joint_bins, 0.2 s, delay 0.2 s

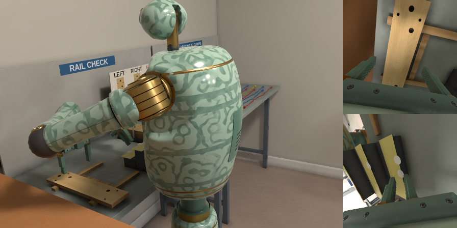R joints 64 41 -78 69 153 -137 5, 387 -278 83, -67 18 -72, 70 -18 -69, 20. L joints 72 19 -82 91 105 -111 91, 452 53 116, 0 0 -100, -27 -96 0, 110. Torso joints 408. Base. Camera -264 942 623, 31 -90 -29, -95 -31 -6

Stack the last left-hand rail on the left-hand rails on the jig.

126 124 126 120 131 126 126 46 119 132 125 135 116 135 128 254 128 128 128 128
